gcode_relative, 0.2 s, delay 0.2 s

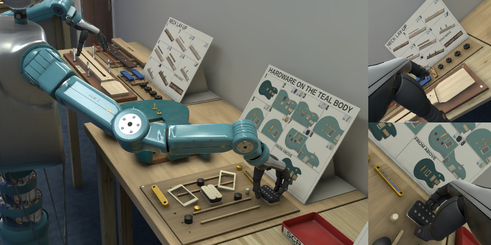R 523 -663 886, 0 0 -100, 100 -8 0, 49, tips 15 15 124, 21 79 125, 4 79 125. L 420 318 1048, 0 0 -100, -100 0 0, 96, tips 15 12 123, 21 -106 124, 4 -106 125. Base. Camera -294 -1509 1612, 49 77 -41, 85 -53 1

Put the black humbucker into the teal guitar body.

T1 G91 G1 X0.0 Y0.0 Z0.0 A0.0 B0.0 C0.0 S39.7
T1 M100 (thumb) 0.0 4.2 0.0
T1 M100 (index) 0.0 -3.6 0.0
T1 M100 (middle) 0.0 -3.7 0.0
